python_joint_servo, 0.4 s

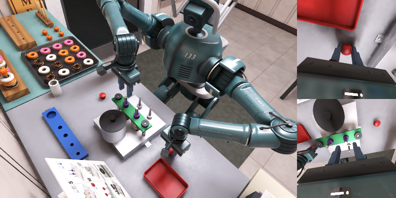R joints 128 10 -105 84 -52 88 -113, 420 11 212, 0 -1 -100, 2 -100 1, 38. L joints 119 62 -124 124 -83 76 -121, 368 258 22, -1 0 -100, 2 -100 0, 30. Torso joints 256. Base. Camera 716 426 771, -46 -45 -76, -76 64 8
right.servo_j([2.239, 0.168, -1.830, 1.464, -0.904, 1.541, -1.968])
right.gripper.move(0.038)
left.servo_j([2.073, 1.078, -2.160, 2.169, -1.446, 1.332, -2.116])
left.gripper.move(0.030)
torso.move(0.256)
base.move(0.000, 0.000, 0.000)

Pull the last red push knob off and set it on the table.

right.servo_j([2.228, 0.165, -1.837, 1.472, -0.913, 1.523, -1.963])
left.servo_j([2.043, 1.081, -2.148, 2.168, -1.466, 1.325, -2.111])
left.gripper.move(0.000)
